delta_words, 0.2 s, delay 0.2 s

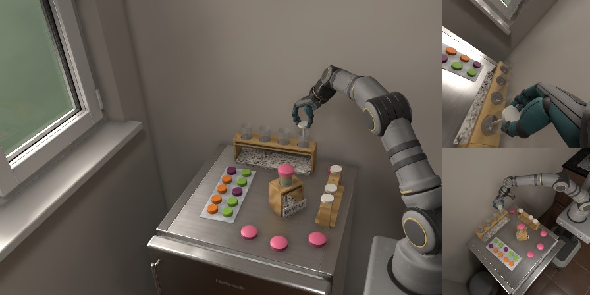R 218 719 1204, 1 100 0, -68 1 73, 30, tips 13 17 105, 18 59 105, 3 60 105. Base. Camera 906, -5 55 83, 100 8 0

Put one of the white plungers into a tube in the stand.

R right 1 down 26 tipaway 0 close 15t501512498i500493498m500495498
